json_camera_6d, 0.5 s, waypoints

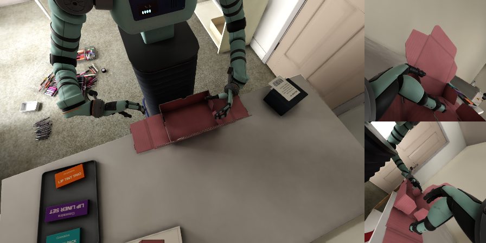R -178 -32 635, 54 32 78, 84 -27 -47, 62, tips 13 2 104, 18 77 105, 4 77 105. L 122 -60 684, -94 35 -5, -33 -80 50, 81, tips 19 5 105, 19 -87 105, 10 -90 105. Base. Camera 1473, 0 -40 -91
{"right": {"position": [-0.178, -0.032, 0.635], "rotation": [-0.056, -0.908, 0.415, 0.843, -0.266, -0.468], "gripper": 0.062, "thumb": [0.013, 0.002, 0.104], "index": [0.018, 0.077, 0.105], "middle": [0.004, 0.077, 0.105]}, "left": {"position": [0.122, -0.060, 0.684], "rotation": [-0.131, -0.481, -0.867, -0.327, -0.805, 0.495], "gripper": 0.081, "thumb": [0.019, 0.005, 0.105], "index": [0.019, -0.087, 0.105], "middle": [0.010, -0.090, 0.105]}, "base": [0.000, 0.000, 0.000]}

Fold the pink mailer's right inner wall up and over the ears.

{"right": {"position": [-0.262, 0.008, 0.693], "rotation": [0.081, -0.908, 0.411, 0.622, -0.276, -0.732], "gripper": 0.062, "thumb": [0.013, 0.002, 0.104], "index": [0.018, 0.077, 0.105], "middle": [0.004, 0.077, 0.105]}, "left": {"position": [0.124, -0.058, 0.690], "rotation": [-0.118, -0.464, -0.878, -0.331, -0.815, 0.476], "gripper": 0.081, "thumb": [0.013, 0.009, 0.104], "index": [0.017, -0.088, 0.105], "middle": [0.004, -0.088, 0.106]}, "base": [0.000, 0.000, 0.000]}
